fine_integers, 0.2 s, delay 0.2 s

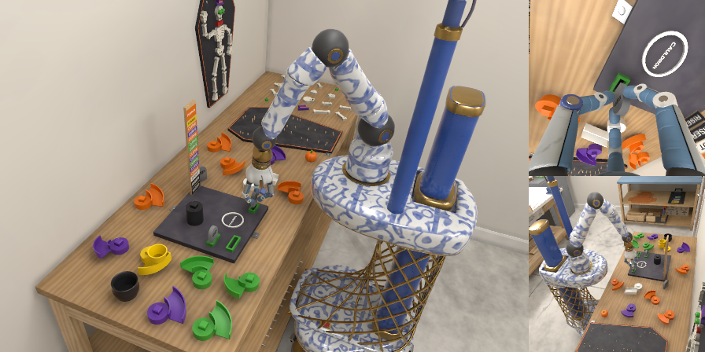R 383 179 76, 10 -7 -99, 100 -1 10, 22, tips 0 -13 143, 20 7 145, -21 8 145. Base. Camera -29 1229 999, 28 -75 -59, -92 -38 5
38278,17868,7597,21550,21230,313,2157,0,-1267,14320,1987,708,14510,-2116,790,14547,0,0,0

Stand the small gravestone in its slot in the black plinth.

38353,17939,6429,21667,21017,246,678,0,-1266,14268,955,576,14108,-1013,582,14158,16,11,5
